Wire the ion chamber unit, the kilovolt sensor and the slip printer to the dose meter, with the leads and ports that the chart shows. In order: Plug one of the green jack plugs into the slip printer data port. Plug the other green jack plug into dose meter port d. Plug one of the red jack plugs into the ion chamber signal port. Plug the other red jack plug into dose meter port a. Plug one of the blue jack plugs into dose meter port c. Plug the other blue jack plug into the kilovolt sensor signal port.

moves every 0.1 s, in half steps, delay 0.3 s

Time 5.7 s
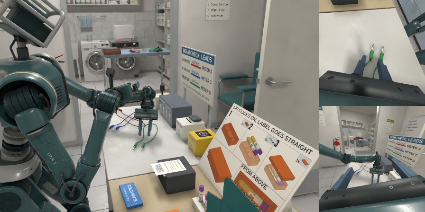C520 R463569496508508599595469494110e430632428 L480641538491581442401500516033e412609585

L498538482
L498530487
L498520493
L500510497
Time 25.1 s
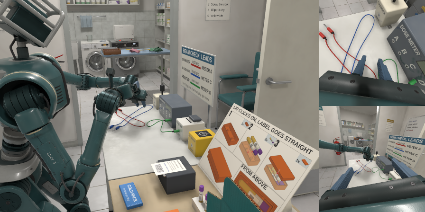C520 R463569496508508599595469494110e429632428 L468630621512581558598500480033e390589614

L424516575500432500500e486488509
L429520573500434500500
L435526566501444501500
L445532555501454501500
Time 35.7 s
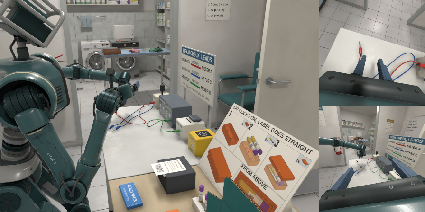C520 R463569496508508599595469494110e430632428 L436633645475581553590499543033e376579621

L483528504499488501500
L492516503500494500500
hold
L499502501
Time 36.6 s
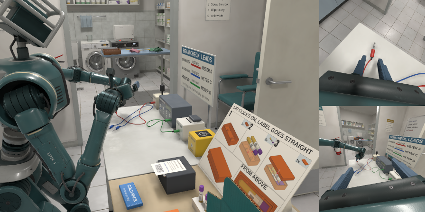C520 R463569496508508599595469494110e429632428 L429641645464581546578500562033e376582620

L481528526
L488536519
L493532510
L496520504
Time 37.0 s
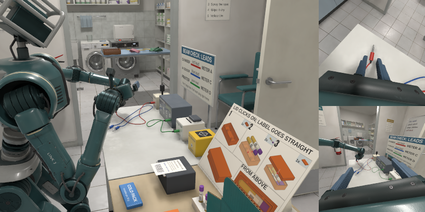C520 R463569496508508599595469494110e429632428 L426645649464581546579500561026e373582621

L499508501
hold
hold
L500500500500500500474
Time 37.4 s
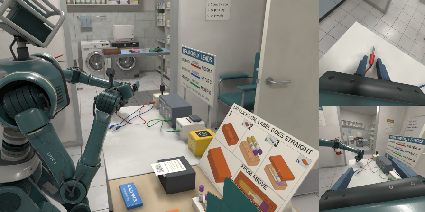C520 R463569496508508599595469494110e430632428 L425650651464581546579500561026e373583620

hold
hold
hold
hold
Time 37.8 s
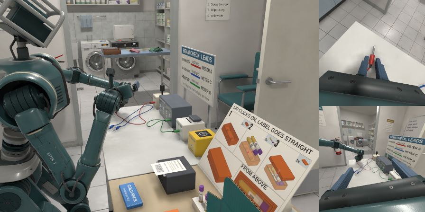C520 R463569496508508599595469494110e429632428 L425650651464581546579500561013e373583620

hold
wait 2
L507478498500508500500
L515458495500516500500
L528452487500532500500
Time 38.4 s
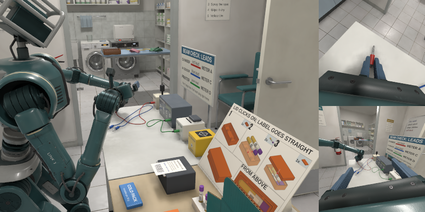C520 R463569496508508599595469494110e429632428 L425650651464581546579500561012e373583620

L540460482500548500500
L553470480500558500500
L561480477500564500500
L564486474500566500500
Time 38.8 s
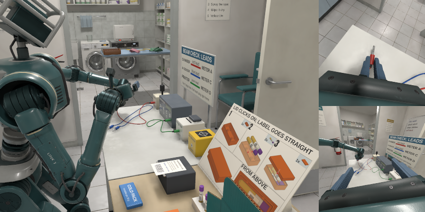C520 R463569496508508599595469494110e429632428 L431641649476581553591500541012e371580622

L564490474500564500500
L565494476499564499500
L565498476499566499500
L565500473500566497500
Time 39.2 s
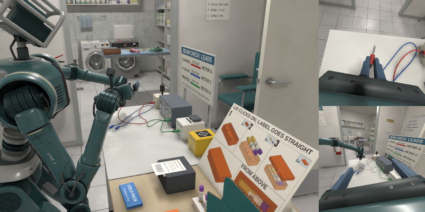C520 R463569496508508599595469494110e429632428 L443637644499581559600501500012e370579622

L565500473500566497500
L565500476500566500500e504492501
L565502476500564500500
L567502474499564499500
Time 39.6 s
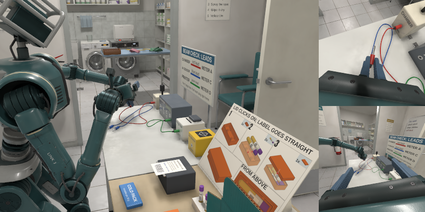C520 R463569496508508599595469494110e429632428 L457637639527581552588500453012e370578622

L565506476499564499500
L560510481500558497500
L552516485500548497500
L545516489500532500500
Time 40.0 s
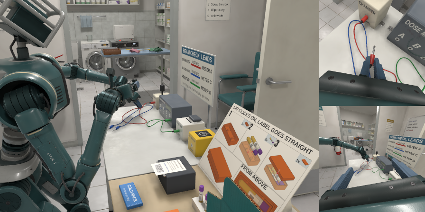C520 R463569496508508599595469494110e430632428 L472637633548581533556500417012e373578622

L538514497500518500500
L526508502
L511502502
L504498501
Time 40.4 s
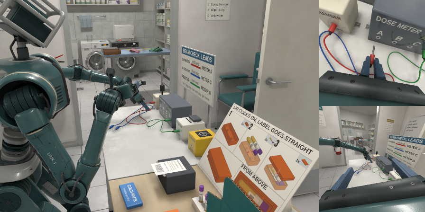C520 R463569496508508599595469494110e430632428 L484641631556581516527500404012e379580620

hold
hold
hold
L506500503
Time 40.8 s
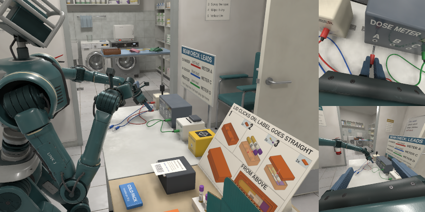C520 R463569496508508599595469494110e430632428 L485641631557581516527500404012e381581620

L513500506500500503500
L519500506
L517500505
L514500505
L513500504
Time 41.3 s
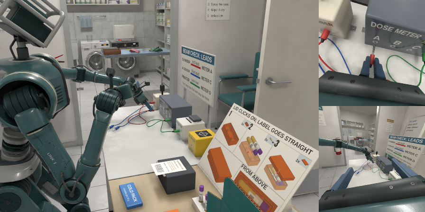C520 R463569496508508599595469494110e430632428 L488641632555582516527500404012e384581619

hold
hold
hold
L511500502
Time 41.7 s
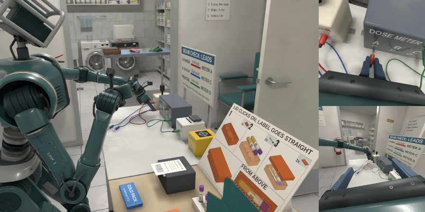C520 R463569496508508599595469494110e430632428 L490641633555582516527500404012e386582618

L522498506
L526496507
L529496507
L530498508
